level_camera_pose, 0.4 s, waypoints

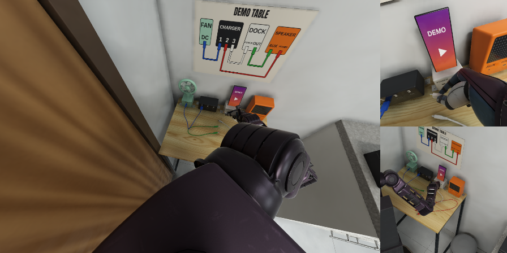R 228 640 455, -66 66 36, 66 27 70, 0, tips 12 33 104, 14 47 105, 6 38 53, -9 35 48, -18 35 43. Base. Head -42 60. Camera 1560, 0 87 50, 100 0 0
R557660364434566536566527570000t500500500i500500500m500500500r500500500l500500500 B500500500 E500500

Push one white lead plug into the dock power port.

R557654360424547545564564543000t505521490i504478489l500501500 E501500
